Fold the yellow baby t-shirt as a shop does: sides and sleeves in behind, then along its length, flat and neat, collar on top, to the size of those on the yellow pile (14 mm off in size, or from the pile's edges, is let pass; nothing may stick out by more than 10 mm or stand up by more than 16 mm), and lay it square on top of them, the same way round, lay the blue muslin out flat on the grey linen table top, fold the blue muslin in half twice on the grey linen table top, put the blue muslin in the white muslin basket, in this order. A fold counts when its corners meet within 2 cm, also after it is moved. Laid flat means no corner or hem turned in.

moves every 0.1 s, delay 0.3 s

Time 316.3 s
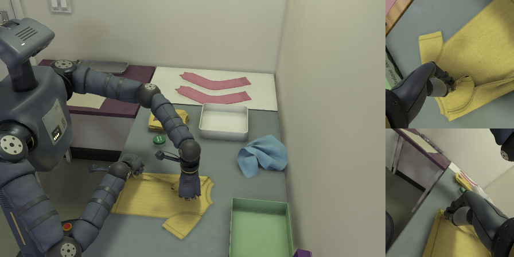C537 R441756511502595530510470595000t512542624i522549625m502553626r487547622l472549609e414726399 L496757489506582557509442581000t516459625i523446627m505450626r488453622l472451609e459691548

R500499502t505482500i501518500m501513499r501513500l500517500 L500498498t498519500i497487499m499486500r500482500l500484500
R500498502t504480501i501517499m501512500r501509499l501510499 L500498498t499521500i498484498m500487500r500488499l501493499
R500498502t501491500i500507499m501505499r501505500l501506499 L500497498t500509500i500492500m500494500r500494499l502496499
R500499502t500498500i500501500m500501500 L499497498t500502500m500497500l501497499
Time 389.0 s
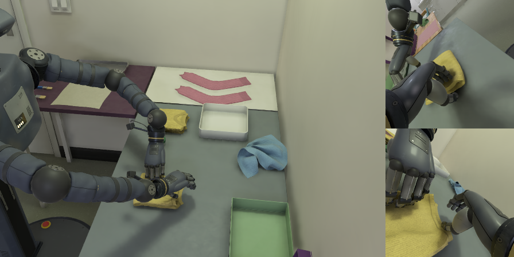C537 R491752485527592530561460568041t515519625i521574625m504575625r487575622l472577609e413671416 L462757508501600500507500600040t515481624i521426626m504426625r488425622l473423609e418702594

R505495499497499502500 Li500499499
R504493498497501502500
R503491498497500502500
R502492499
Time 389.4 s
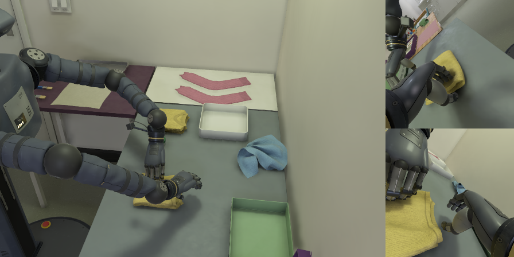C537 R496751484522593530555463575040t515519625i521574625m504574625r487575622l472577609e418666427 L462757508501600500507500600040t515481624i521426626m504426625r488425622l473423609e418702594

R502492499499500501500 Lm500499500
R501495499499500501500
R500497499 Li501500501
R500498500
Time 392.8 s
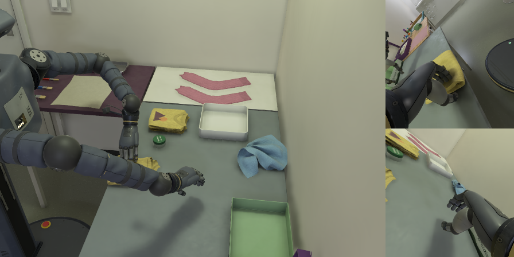C537 R497746483519595525556469577040t515519625i521574625m504574625r487575622l472577609e418661429 L434757535501600500507500600040t515481624i520426625m504426625r488425622l473423609e396697625

L490501509m501500500
L493502507
L494502505
L496501504
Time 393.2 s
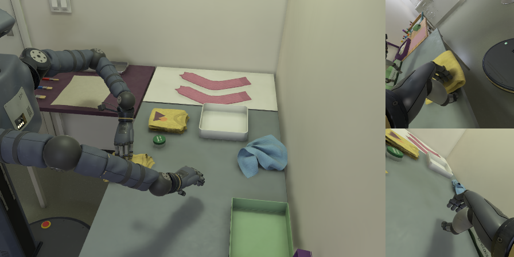C537 R497746483519595525556469577040t515519625i521574625m504574625r487575622l472577609e418661429 L428757540501600500507500600040t515481624i521426626m504425625r488425622l473423609e391695629

hold
L499501501
hold
Li500500499
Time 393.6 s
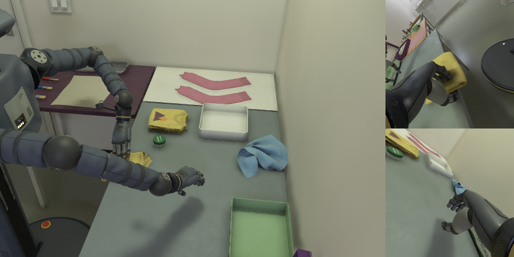C537 R497746483519595525556469577040t515519625i521574625m504574625r487575622l472577609e418661429 L426757542501600500507500600040t515481624i521426626m504426625r488425622l473423609e388693631

Lm499500500
hold
hold
hold
Li500500501m500500501
hold
hold
hold
Lm501500500
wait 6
R500499500e499500497 L499502500e501498499
R500495500e499497497 Le501496498
R500490500e500491499 L500502500e500495498
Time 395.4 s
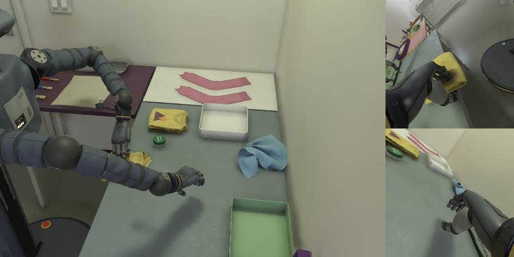C537 R497746483519595525556469577040t515519625i521574625m504574625r487575622l472577609e418661429 L426757542501600500507500600040t515481624i521426626m504426625r488425622l473423609e388693631

R500487500e500487500 Li500499500e500493497
R500485500e500484500 Le501491497
R500483500e500483500 Lm499499501e501490497
R499483500e500482500 Le501490496
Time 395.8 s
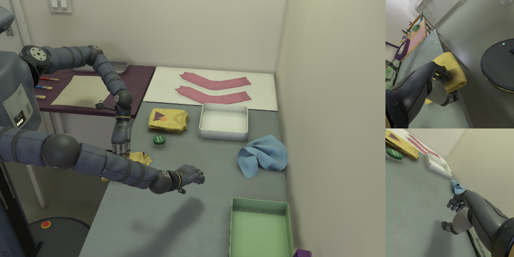C537 R497743483519595525556469577040t515519625i521574625m504574625r487575622l472577609e418659428 L426757542501600500507500600040t515481624i521426626m504426625r488425622l473423609e388692631

R500483500e500483500 Lm499500500e501490496
R500486500e500486500 L500501500e500492497
R500489500e500489500 Lm500499500e500494497
R500493500e501494500
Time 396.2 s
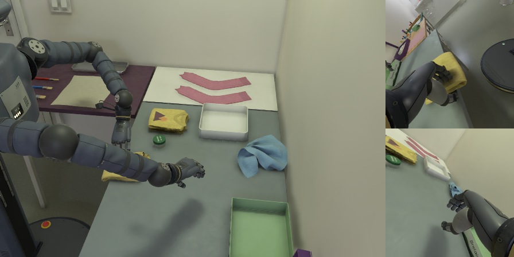C537 R497735483519595525556469577040t515519625i521574625m504574625r487575622l472577609e418651428 L426757542500600500507500600040t515481624i521426625m504426626r488425622l473423609e388687629

Re499497499
hold
hold
Lm501499501
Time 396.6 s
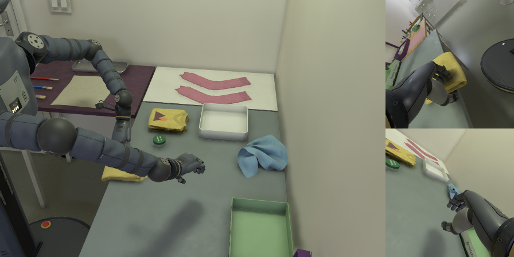C537 R497731483519595525556469577040t515519625i521574625m504574625r487575622l472577609e418646428 L426757542501600500507500600040t515481624i521426625m504426625r488425622l473423609e388684628

hold
hold
hold
hold
Li500499499
hold
Lm500499500
hold
Li500500501
Lm499499500
hold
hold
hold
Lm500500501
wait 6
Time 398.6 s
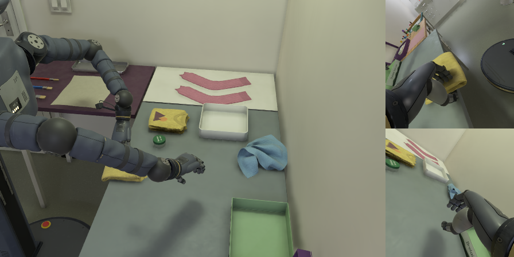C537 R497731483519595525556469577040t515519625i521574625m504574625r487575622l472577609e418646428 L426757542501600500507500600040t515481624i521426625m504426626r488425622l473423609e388684628

hold
Lm501499501
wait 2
Lm500499500
Re498505493
Re498510489
Re497511488
Re496509489
Re497511490
Re497511490
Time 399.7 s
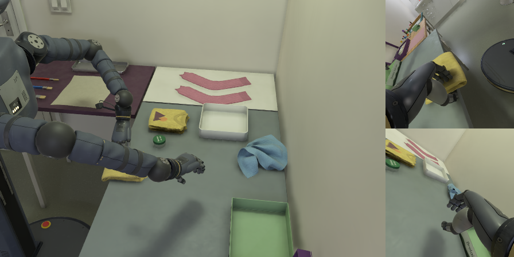C537 R497731483519595525556469577040t515519625i521574625m504574625r487575622l472577609e417648425 L426757542501600500507500600040t515481624i521426625m504426625r488425622l473423609e388684628

Re497511492 Le500499500
Re497510493
Re497512493 Lm499499500
Re497513493
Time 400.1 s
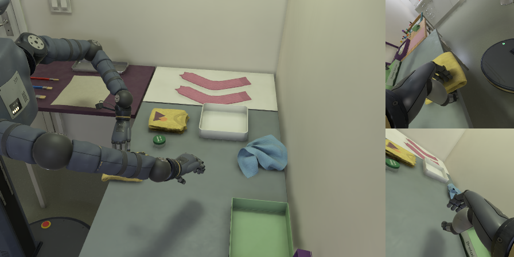C537 R497731483519595525556469577040t515519625i521574625m504574625r487575622l472577609e416653421 L426757542501600500507500600040t515481624i521426625m504426625r488425622l473423609e388684628

Re496513493
Re495513493
Re497513495 Lm500499501
Re496515495
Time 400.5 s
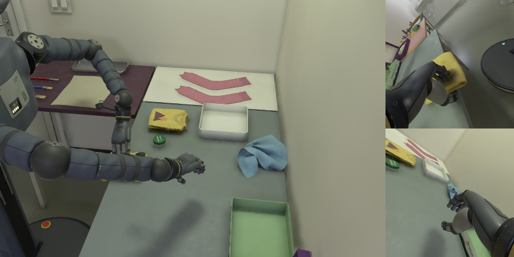C537 R497731483519595525556469577040t515519625i521574625m504574625r487575622l472577609e414658418 L426757542501600500507500600040t515481624i521426625m504425625r488425622l473423609e388684628

Re495515495
Re495515496
Re495516497
R500501500e495518498
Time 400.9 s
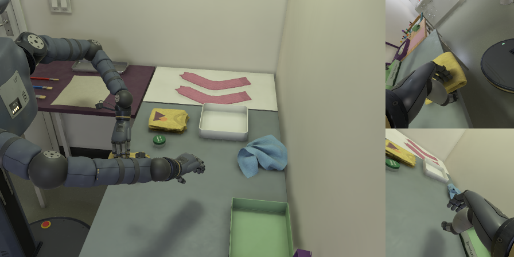C537 R497731483519595525556469577040t515519625i521574625m504574625r487575622l472577609e412664415 L426757542501600500507500600040t515481624i521426625m504426625r488425622l473423609e388684628

Re495519499
Re494520500
Re495521502 Li500500501
Re494522503 Lm501499501
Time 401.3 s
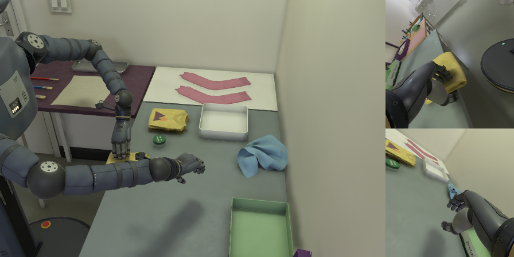C537 R497731483519595525556469577040t515519625i521574625m504574625r487575622l472577609e410671414 L426757542501600500507500600040t515481624i521426625m504426625r488425622l473423609e388684628

Re495521505 Lt500503500i500496500m501496500r500497500l500497500
R500500499 L500500500500501500500t500507500i500491500m501491500r500493500l500494500
R500499498499501501500e498504500 L499498500i500490500m500490500l500494500
R499498497e499500498 L499495500500502499500i500492499m500491500l500496500
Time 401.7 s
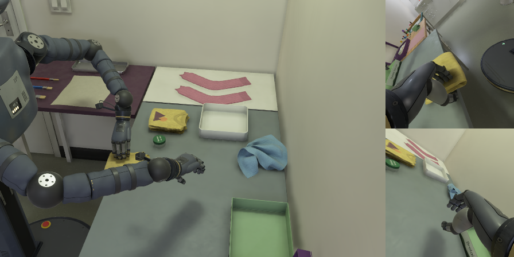C537 R497731483519595525556469577040t515519625i521574625m504574625r487575622l472577609e408680414 L426757542501600500507500600040t515481624i521426626m504426625r488425622l473423609e388684628

R498498497499501501500 L499493500500504498500
R498497495 L499491499500505498500i500501500
R497498495499501501500 L499490499500505498500i500503500m500503500
R497498493498502501500 L499488500500506497500
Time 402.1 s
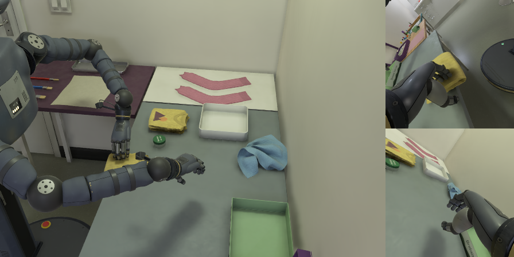C537 R497731482518595524557470576040t515519625i521574625m504574625r487575622l472577609e407683415 L425756542501600500509500600056t515487624i521416626m504416625r488418622l472417609e388683629

R497497492498503502500 L498488500500507497500i500502500m499504500
R496496491498503502500 L498489500500507497500
R495496490498502502500 L497490500501508496500m500501500
R495496488498502502500 L495493498502510494500
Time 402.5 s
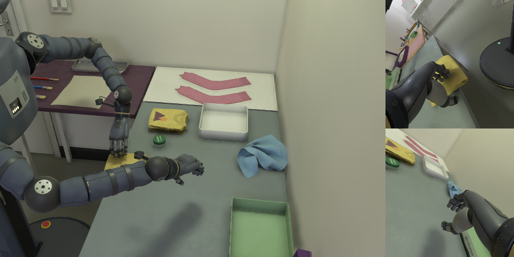C537 R496730480517596522559472576040t515519625i521574625m504574625r487575622l472577609e406681412 L425752542505600500517500599056t515488624i521418625m505416625r488418622l472416609e388682629

R494496487498503502500 L494496498502512492500
R493496486498503501500 L492497496503513490500
R493496486498503501500e492499488 L491497496504513490500
R492496485499503502500 L490497495504514490500
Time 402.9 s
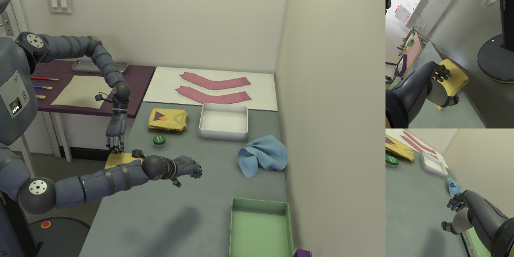C537 R494728475515597518563476574040t515519625i521574625m504574625r487575622l472577609e405678408 L424747542512599500530496595054t515488624i521419625m504418625r488418622l472416609e389680630

R492496484499503502500 L489498494504514490500
R492496485498502501500 L488499493504513490500
R492497485498502502500 L488499493504513489500
R492497484499503502500 L488499493504514489500
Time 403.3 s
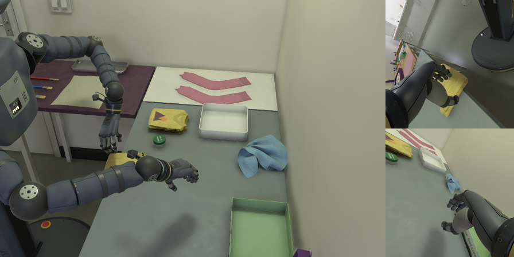C537 R491726469514598515567480571040t515519625i521574625m504574625r487575622l472577609e401677403 L421746540527596501547486587054t515488624i521419625m504418625r488418622l472416609e390680629

R492497485499503501500 L488499493504514490500
R491498485498503502500 L489500494504513490500
R491499485498503502500 L490500494504513490500
R492499486498503502500 L491501494504513490500
